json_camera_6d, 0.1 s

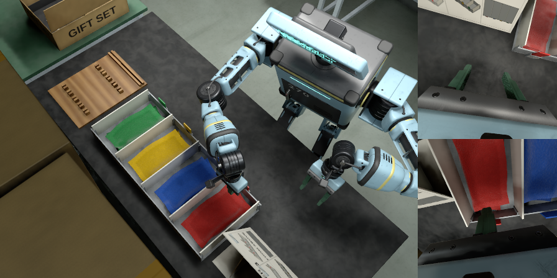R 82 188 1451, 4 55 84, -66 -62 43, 0. L 359 192 1392, -31 69 66, -66 -65 37, 70. Base. Camera 1479, 0 -50 -87
{"right": {"position": [0.082, 0.188, 1.451], "rotation": [-0.752, 0.568, -0.335, -0.658, -0.616, 0.433], "gripper": 0.000}, "left": {"position": [0.359, 0.192, 1.392], "rotation": [-0.681, 0.320, -0.659, -0.663, -0.651, 0.369], "gripper": 0.070}, "base": [0.000, 0.000, 0.000]}

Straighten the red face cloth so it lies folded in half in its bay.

{"right": {"position": [0.082, 0.187, 1.451], "rotation": [-0.752, 0.568, -0.335, -0.658, -0.616, 0.433], "gripper": 0.000}, "left": {"position": [0.359, 0.191, 1.392], "rotation": [-0.681, 0.320, -0.659, -0.663, -0.651, 0.370], "gripper": 0.070}, "base": [0.008, 0.012, -0.001]}
